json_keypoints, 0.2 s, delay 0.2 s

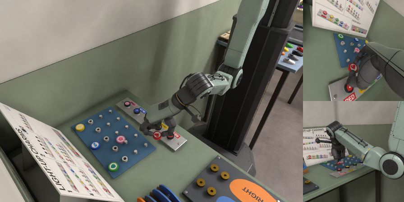R 578 -69 867, 2 -2 -100, 63 -78 3, 15, tips 22 32 129, 23 79 131, 8 53 83, -13 49 73. Camera 1038 282 1535, -58 -48 -65, -65 76 1
{"arm": {"points": [575.1, -66.5, 987.1, 566.9, -55.3, 866.6, 588.8, -82.3, 867.6], "thumb": [22.3, 32.0, 128.7], "index": [23.0, 79.5, 130.7], "middle": [8.0, 52.5, 82.6], "ring": [-13.2, 49.5, 73.3]}}

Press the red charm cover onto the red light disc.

{"arm": {"points": [529.5, -39.5, 985.8, 520.3, -28.4, 865.6, 540.9, -53.1, 866.1], "thumb": [22.2, 33.0, 128.4], "index": [23.0, 76.7, 129.6], "middle": [8.0, 52.5, 82.5], "ring": [-13.2, 49.5, 73.2]}}
